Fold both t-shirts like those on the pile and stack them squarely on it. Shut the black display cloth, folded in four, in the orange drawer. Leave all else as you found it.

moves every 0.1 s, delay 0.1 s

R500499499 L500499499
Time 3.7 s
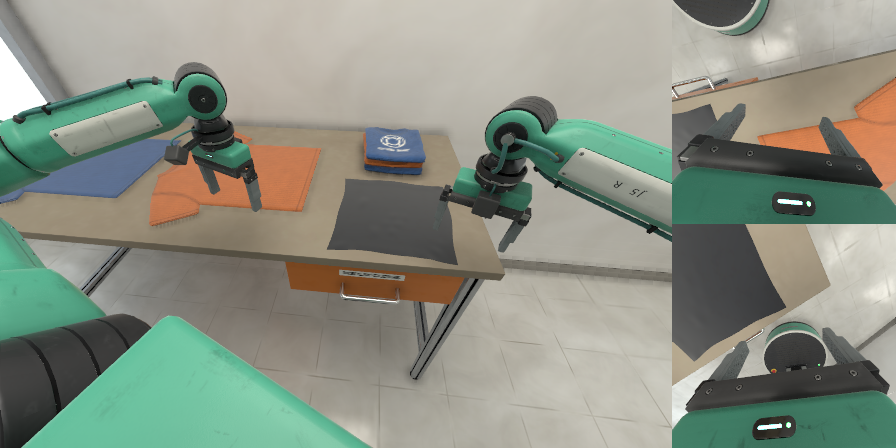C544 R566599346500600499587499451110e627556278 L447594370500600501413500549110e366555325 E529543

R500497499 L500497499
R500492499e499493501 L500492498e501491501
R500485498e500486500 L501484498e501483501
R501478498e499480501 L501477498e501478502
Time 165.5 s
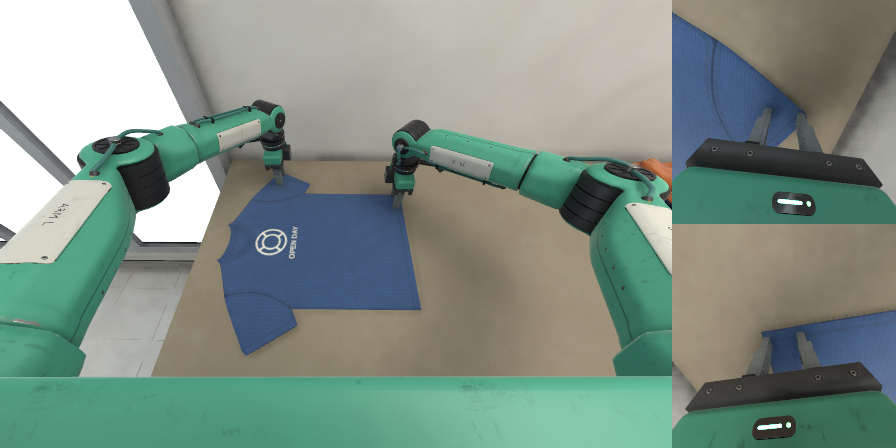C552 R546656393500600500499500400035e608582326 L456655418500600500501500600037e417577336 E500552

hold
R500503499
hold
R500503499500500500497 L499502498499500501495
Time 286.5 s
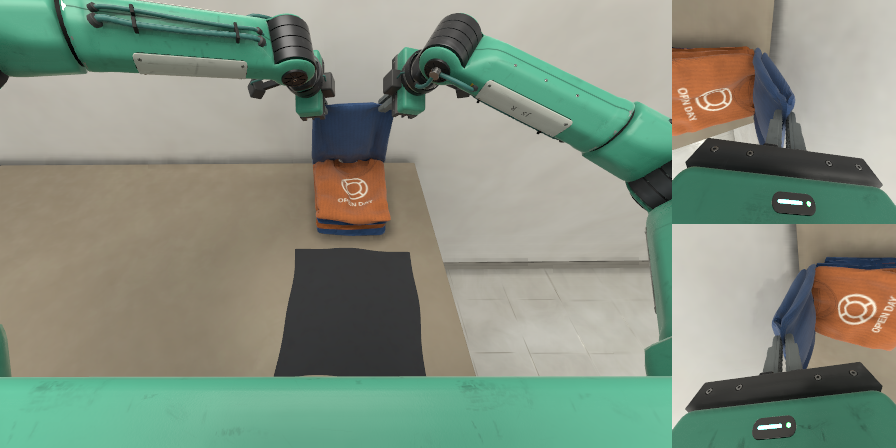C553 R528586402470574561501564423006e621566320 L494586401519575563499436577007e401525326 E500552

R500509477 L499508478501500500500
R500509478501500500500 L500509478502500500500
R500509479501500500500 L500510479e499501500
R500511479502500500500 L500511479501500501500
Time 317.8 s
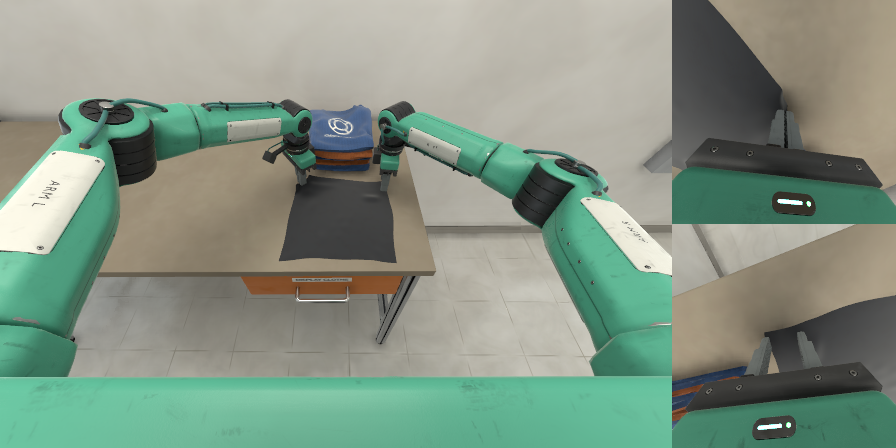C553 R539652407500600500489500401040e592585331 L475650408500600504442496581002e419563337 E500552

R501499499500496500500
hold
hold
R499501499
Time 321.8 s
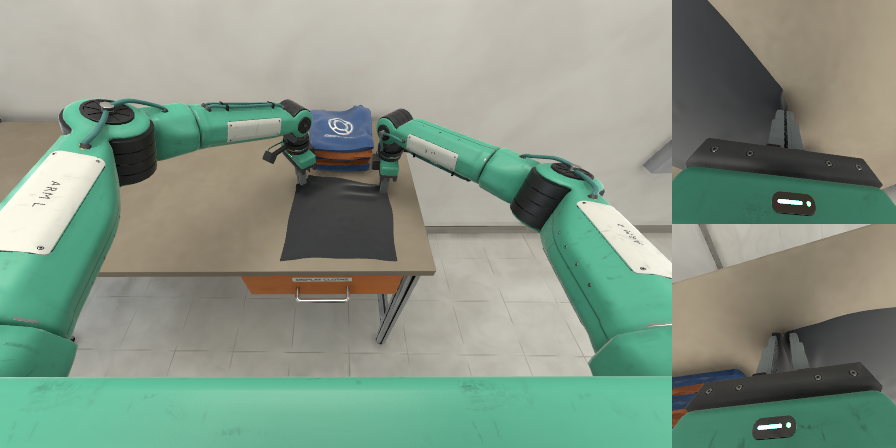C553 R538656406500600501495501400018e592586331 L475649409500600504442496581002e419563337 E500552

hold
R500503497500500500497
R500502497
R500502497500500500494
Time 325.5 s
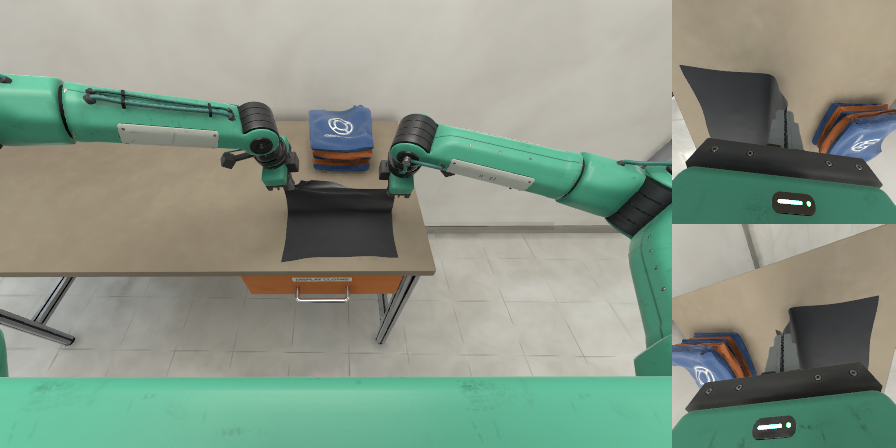C553 R537630378501594535495535406002e620578319 L472626380513594531501469595002e387543323 E500552

R500499491502500500500 L499499490502504500500
R500499493 L499499492502503500500
R500499496
hold
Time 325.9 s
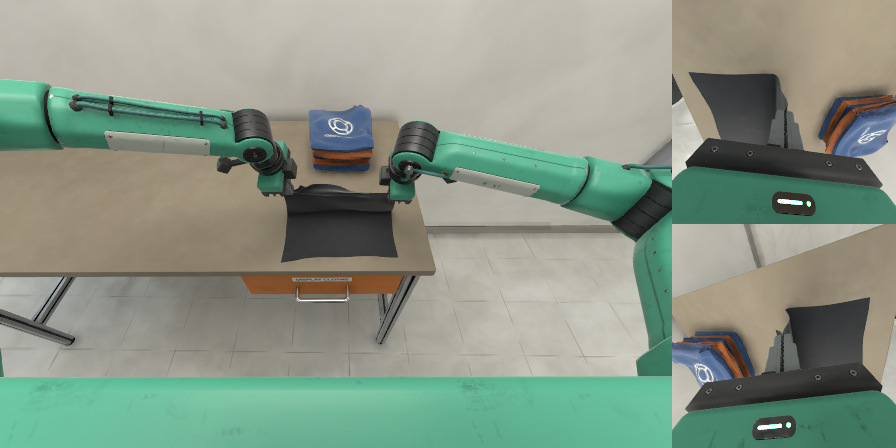C553 R537630374501593537495537407002e621578318 L472626376516593533507466594002e384543322 E500552

L499500499
hold
hold
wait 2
L500499499
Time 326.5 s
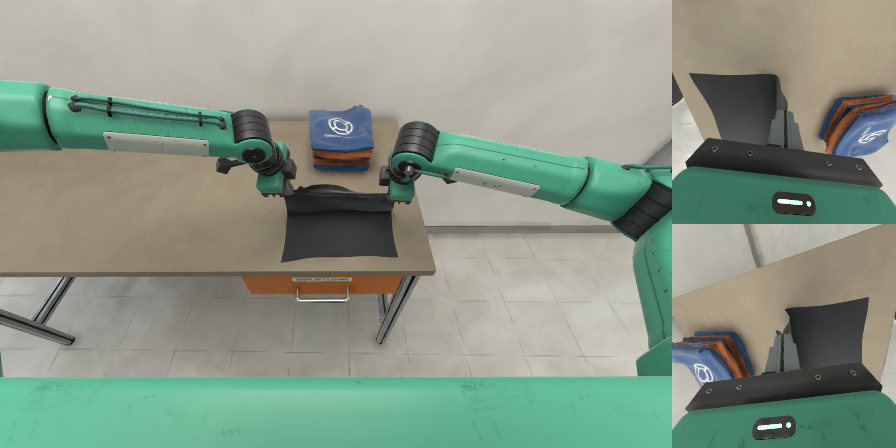C553 R537630374501593537495537407002e621578318 L472626376516593533507466594002e383543321 E500552

R501499498501500499500 L500499498
R501500497 L500500496501501500500
R501501495502500500500 L500501494501503500500
R500501494502499500500 L500502491502505500500
R501502492503499500500 L500502489503506500500
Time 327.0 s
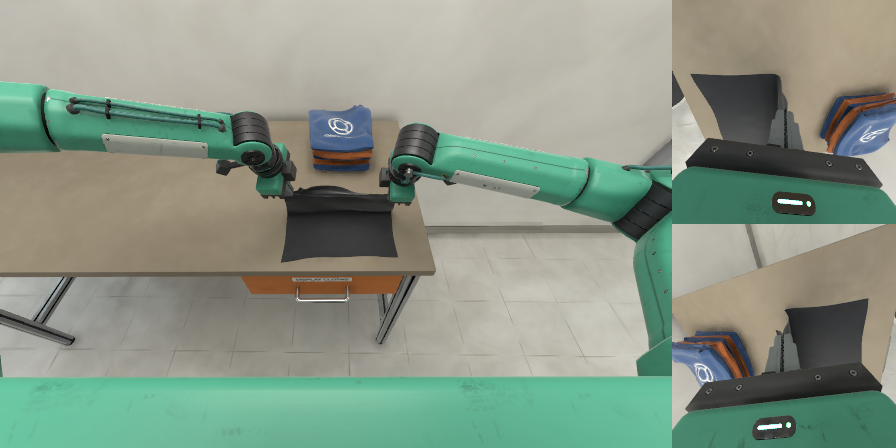C553 R537630374502592538495538408002e622578318 L472626375516593533509465593002e383543321 E500552

R500504491504499500500 L500504486504507500500e493502496
R500506489505499500500 L500505484505508500500e494502496
R500506488506498500500 L501506482505510499500e493504495
R501507488506498500500 L501508482505511499500
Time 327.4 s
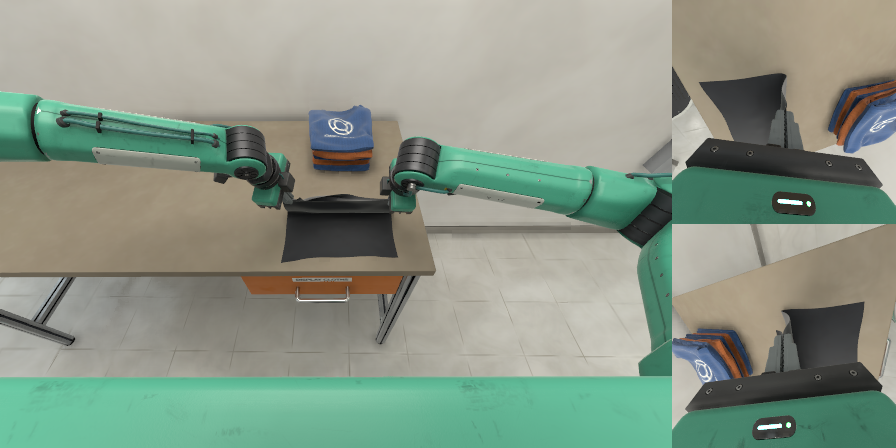C553 R537632370501590543497543410002e624580316 L472628370520591536518460590002e380544319 E500552

R501508488506499500500 L500509482505511499500
R500509488505499499500 L500510483505510500500
R500509489505499499500 L500511483506510500500
R500510489505500500500 L500512482506510499500
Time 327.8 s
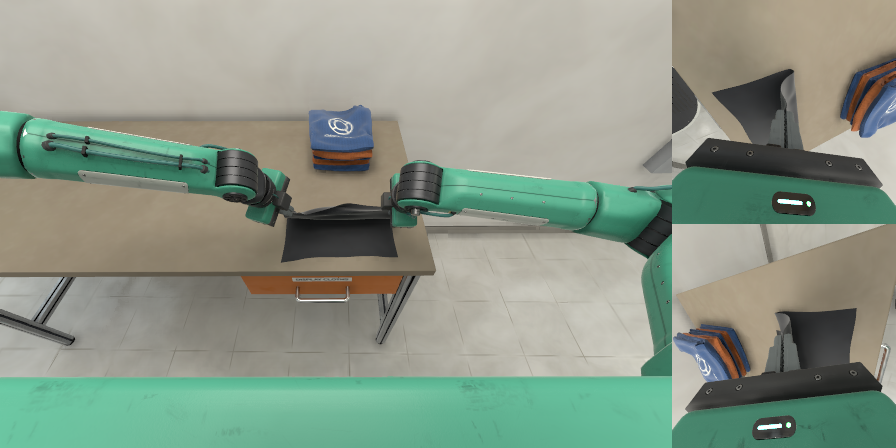C552 R537635366500587550498550413002e626582313 L472631364526588539529454584002e375547316 E500552

R500511489505500500500 L500513483506510499500
R501511490506500500500 L500514484505510499500
R501513491506500500500 L500515485505511499500
R500514491505500500500 L500516486506510499500
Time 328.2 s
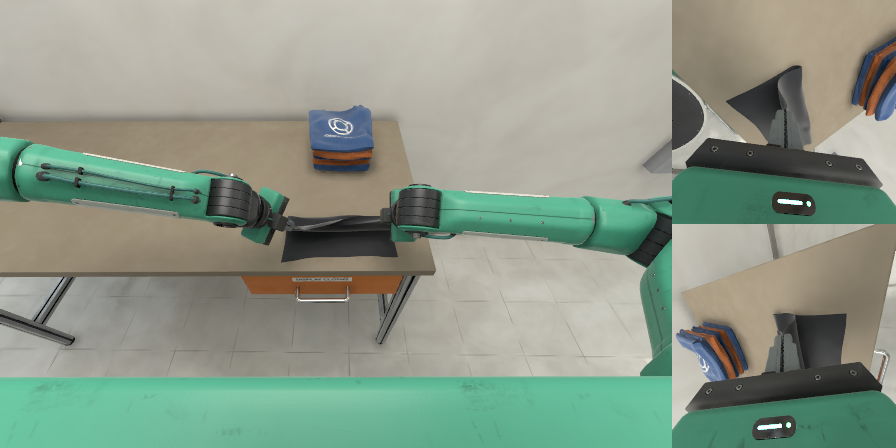C552 R537640362500582557499557418002e627586311 L472638356534584542542447573002e371553314 E500552

R500514492505500499500 L500517487506510499500
R500514493505500499500 L499517488505510499500
R500514494505499500500 L499516490505509499500
R501512495504500500500 L499515492505508499500
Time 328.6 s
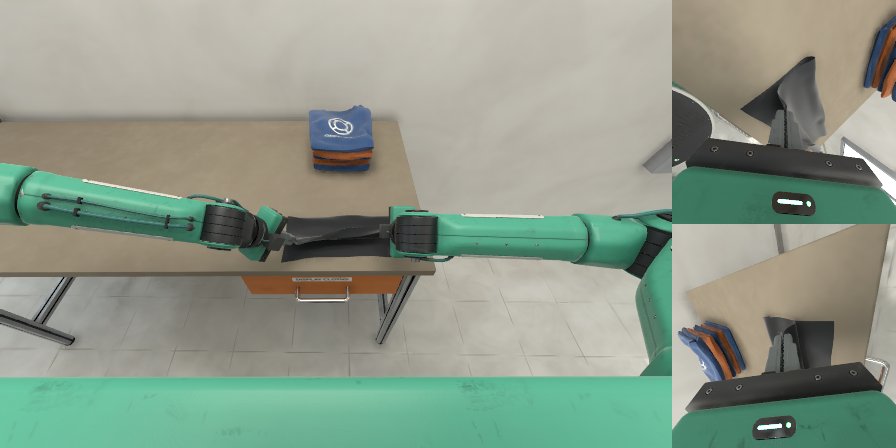C552 R537646359500578563500563422002e627591309 L473645351542580543551440562002e368560311 E500552

R502510496504500500500 L499513494504506499500
R501508497 L499510495503505500500
R501506498502500499500 L499507497502503500500
R502503499 L499504498501502500500
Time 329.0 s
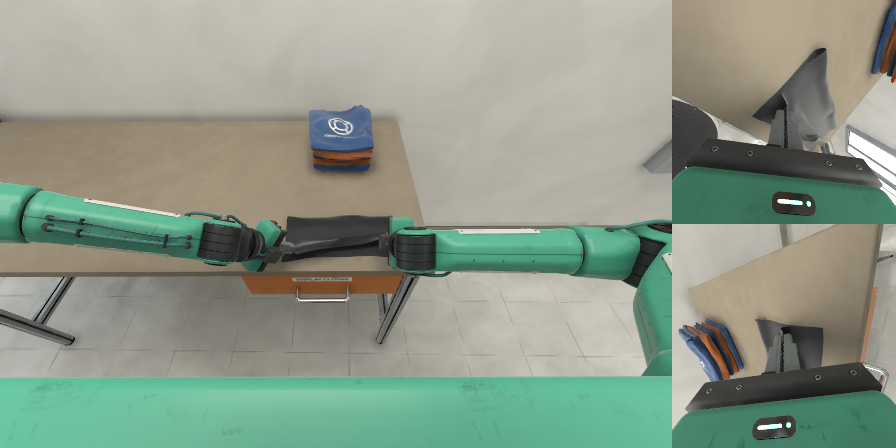C552 R537651357499575566500566425002e628595307 L473651349547577543556436553002e366565309 E500552

R502501499 L499502499
hold
hold
hold
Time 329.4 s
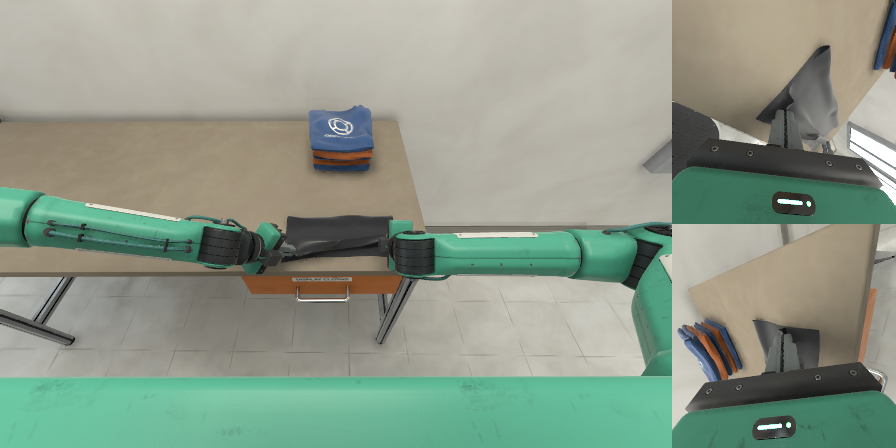C552 R537652357500574567501567426002e627595307 L473652348548576543556435551002e366566308 E500552

R501498502500501500500 L499499500
R500498505 L499499501
R500497506 L499499502500500501500
R499497506 L499499502
R500497506e497495505 L499498502e504495503
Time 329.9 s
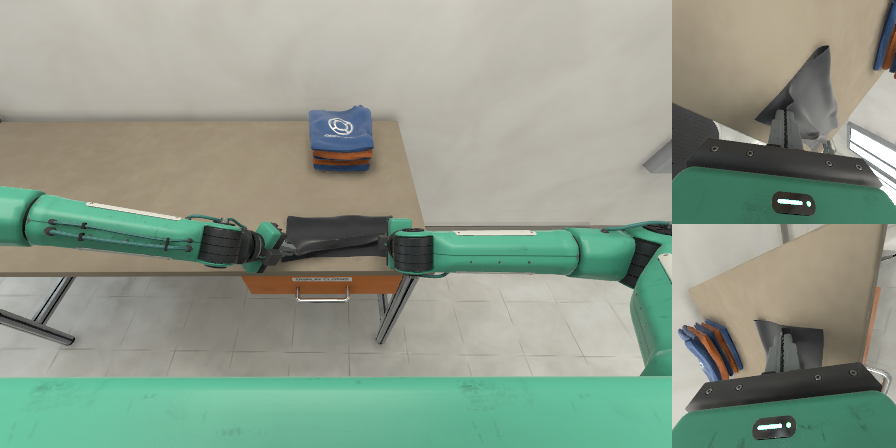C552 R537652358500574567500567426002e627595308 L473652349548576543557435551002e366566309 E500552

R500497505500501500500 Le504494504
R500498503
L500499500
hold
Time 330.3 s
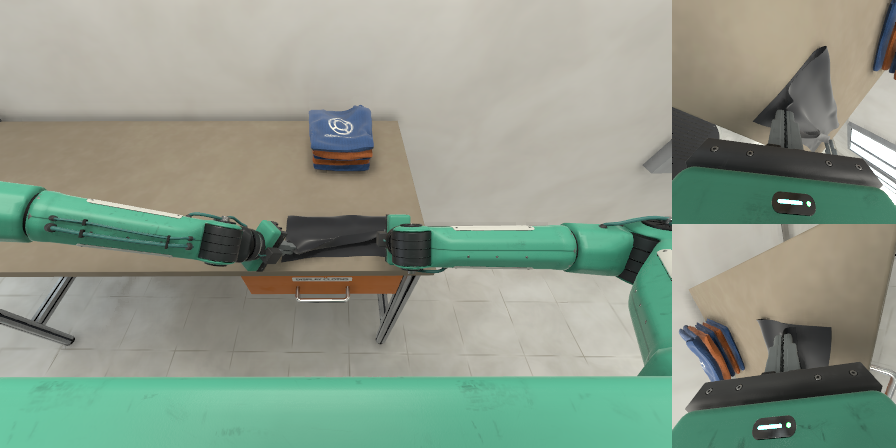C552 R536651360500574567500567426002e626594309 L473652349548577543557436551002e366565309 E500552

hold
hold
hold
R501496502 L499497502500499501500
R501493505 L499494505499498501500
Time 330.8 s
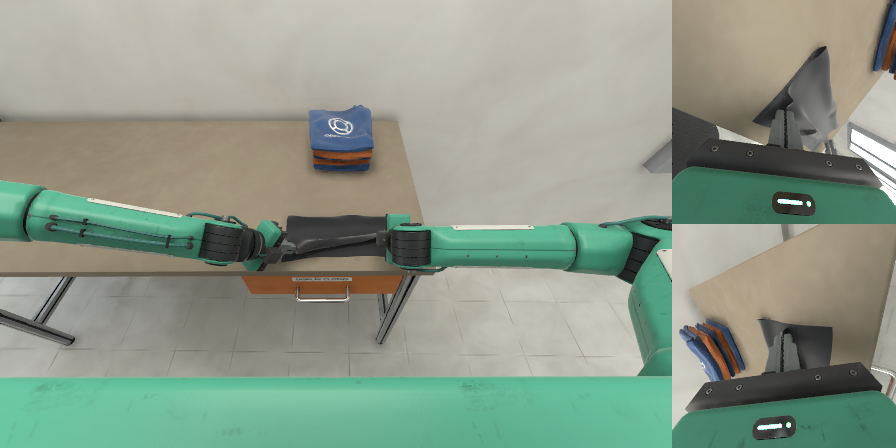C552 R536651360500574567500567426002e626594309 L473652350548577543557436551002e367564310 E500552

R501489510498500500500 L500489509498496501500
R501485514497500500500 L500484513497494501500
R501481517496501500500 L500481517496492501500
R500480518496501500500 L500479519495492501500
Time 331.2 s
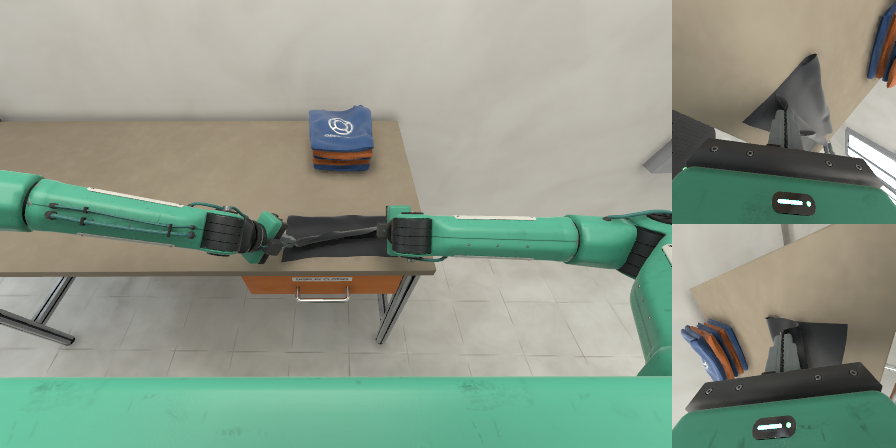C552 R536647364500576565500565424002e626591310 L473648354545578543554438556002e368560311 E500552

R500481519496500500500 L499479519496493502500
R500481519497500500500 L500479520496493502500
R500482519497500500500 L500481520496493501500
R500483519497500500500 L500481520496493501500
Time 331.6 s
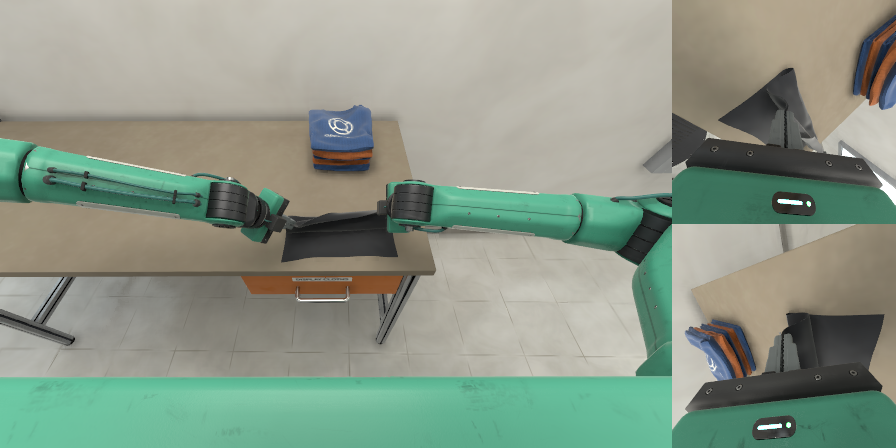C552 R536640372500580561499561420002e625586313 L473640362538582543549443566002e372551315 E500552

R500484518497500500500 L500481518497493501500
R500487515497500500500 L500483516497494501500
R500490511498500500500 L500487512498495500500
R500494507 L500492508499497500500
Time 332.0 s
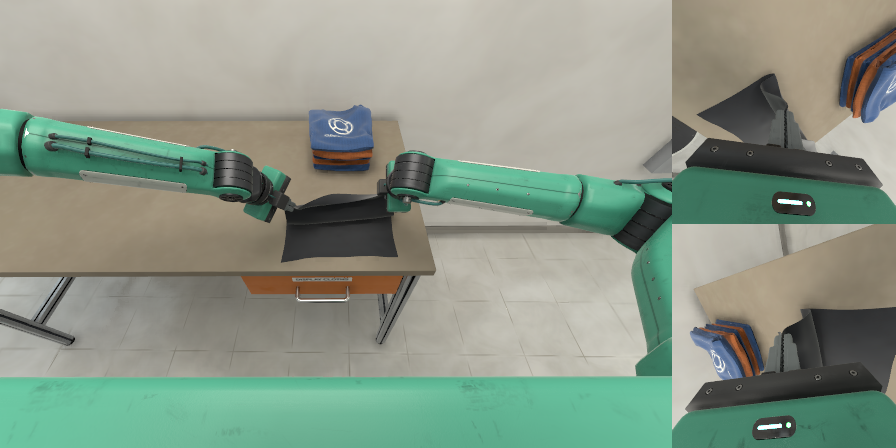C553 R536634380500582557499557418002e623582316 L473632370533584542543447573002e376544317 E500552

R500496503 L500496503
hold
hold
hold
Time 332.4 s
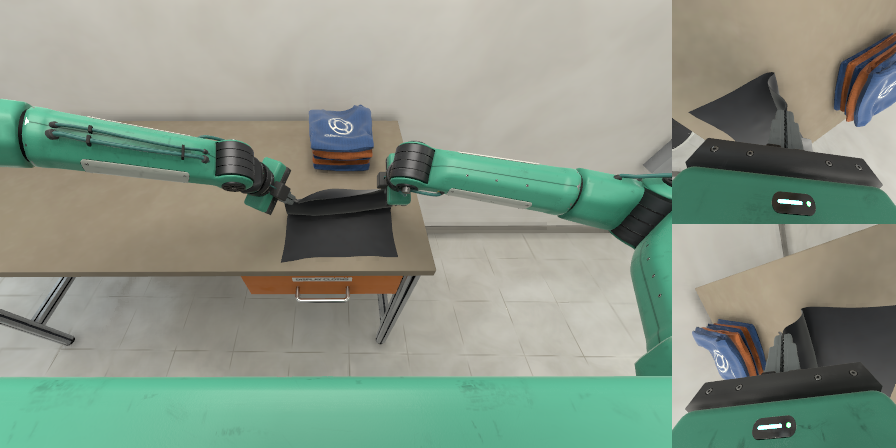C553 R536632382500583556499556417002e622581317 L473630372532585542541448575002e377543317 E500552

hold
hold
R500500499 L500500499
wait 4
R501500498 L500500497
R501502495 L501502495500501500500e503499502
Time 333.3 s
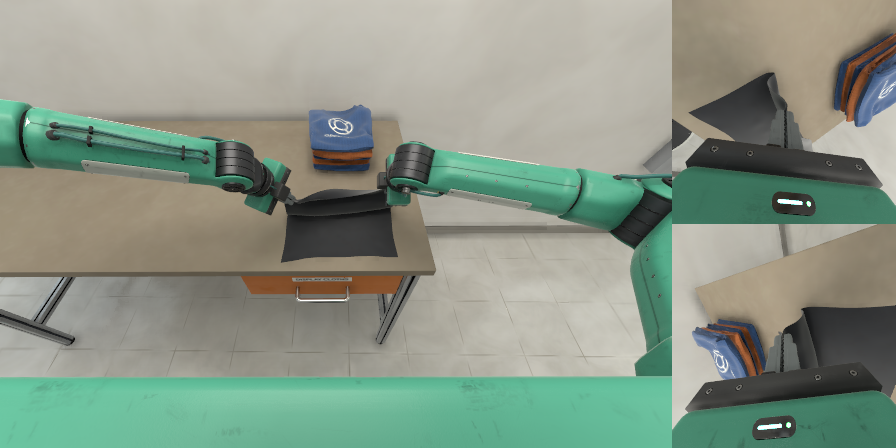C553 R536632382500583556499556417002e622581317 L473631372532585542541448575002e377543317 E500552

R500505492501500500500 L501505492501503500500
R500508489 L501507489502504499500
R500511486502500500500 L500511486503505499500
R500513483503500500500 L500513484503505499500
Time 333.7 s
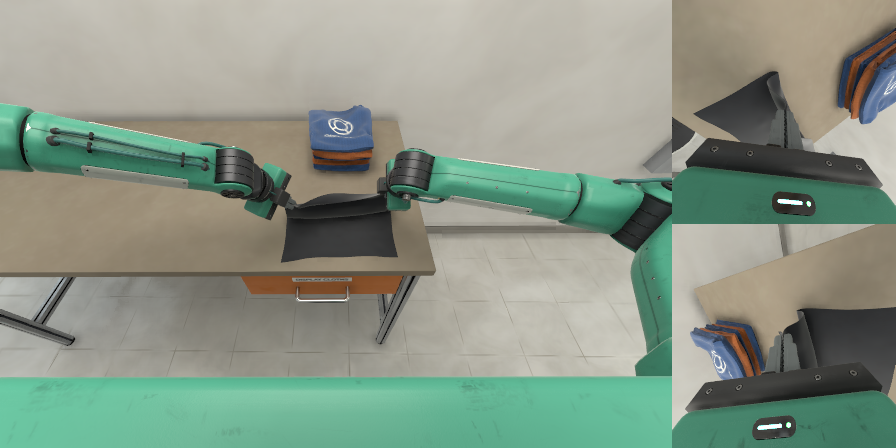C553 R536635379500582557499557418002e623582316 L473633370534584542543446573002e376544317 E500552

R500513483503500500500 L500514483503506499500
R500514483503500500500e504507495 L500514483503506499500
R500513483 L500514483503506499500
R500513483502500500500 L500515483503506499500
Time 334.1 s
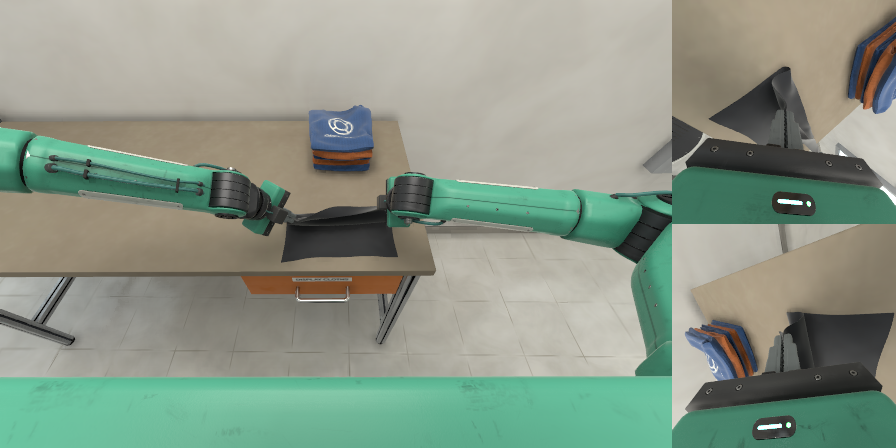C552 R536641373500580560499560420002e624586314 L473639363539582543548443566002e373550315 E500552

R500513483503500500500 L500515484503506500500
R501513484503499500500 L500515484503505500500
R501514483503499500500 L501515483503505499500
R500513484503500500500 L500514484504505499500
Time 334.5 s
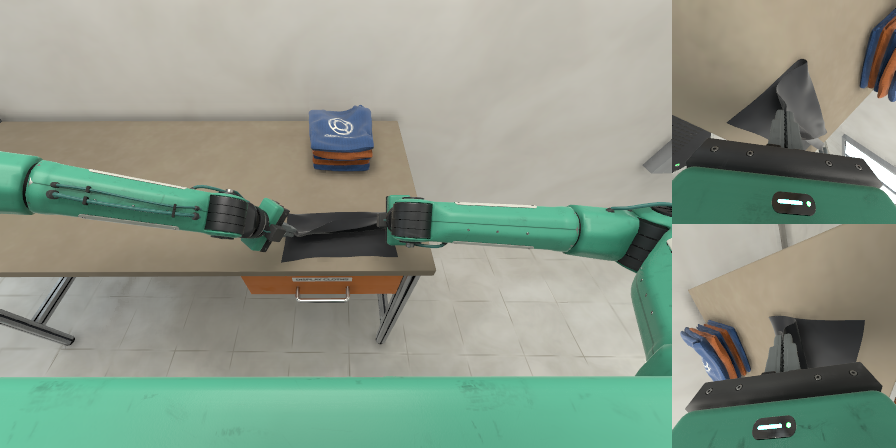C552 R536646366500578563500563422002e626590311 L473645357543580543553440560002e370557313 E500552

R500511485503500500500 L500512486503505499500
R500508489 L500510488502504499500
R501506492502500500500 L500508491502503500500
R501504494 L500505494501502500500
